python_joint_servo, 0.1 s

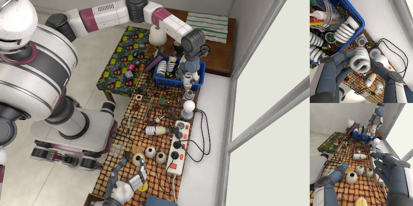R joints 58 75 123 108 -33 -50 -12, 524 -218 212, 15 93 -34, 96 -5 27, 66, tips 0 -42 145, 23 41 147, 0 41 147, -23 41 147. L joints 107 36 89 74 90 88 -11, 693 240 205, 6 -1 -100, 65 -76 5, 43, tips 0 29 145, 23 -25 146, 0 -32 147, -23 -23 145. Torso joints 138. Camera 653 -330 947, -12 47 -88, 98 20 -2
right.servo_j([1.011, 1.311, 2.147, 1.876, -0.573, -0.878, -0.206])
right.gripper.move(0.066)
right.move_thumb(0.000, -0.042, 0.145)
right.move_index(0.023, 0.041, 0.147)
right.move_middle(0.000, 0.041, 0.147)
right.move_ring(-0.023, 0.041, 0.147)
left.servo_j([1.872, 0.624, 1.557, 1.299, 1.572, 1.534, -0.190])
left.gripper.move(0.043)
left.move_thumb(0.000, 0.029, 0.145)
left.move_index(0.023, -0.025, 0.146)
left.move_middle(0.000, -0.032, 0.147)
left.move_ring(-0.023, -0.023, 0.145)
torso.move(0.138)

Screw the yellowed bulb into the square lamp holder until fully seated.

right.move_thumb(0.000, -0.043, 0.145)
right.move_ring(-0.023, 0.040, 0.147)
left.servo_j([1.854, 0.523, 1.536, 1.081, 1.586, 1.564, -0.204])
left.gripper.move(0.029)
left.move_thumb(0.000, 0.019, 0.142)
left.move_index(0.023, -0.022, 0.145)
left.move_middle(0.000, -0.022, 0.145)
